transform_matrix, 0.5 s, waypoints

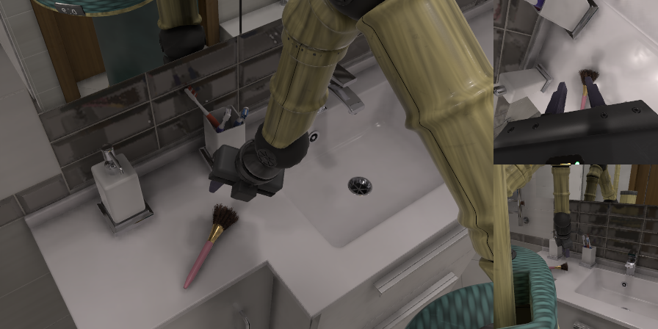R 461 -308 107, 42 -22 -88, -90 -15 -40, 36. Camera 322 231 833, 12 -63 -76, -98 -19 0
matrix: 0.047 -0.904 0.424 0.461 -0.963 -0.154 -0.222 -0.308 0.265 -0.398 -0.878 0.107; gripper: 0.036

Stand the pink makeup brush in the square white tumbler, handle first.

matrix: -0.218 -0.976 0.029 0.477 -0.973 0.220 0.076 -0.267 -0.080 -0.012 -0.997 0.072
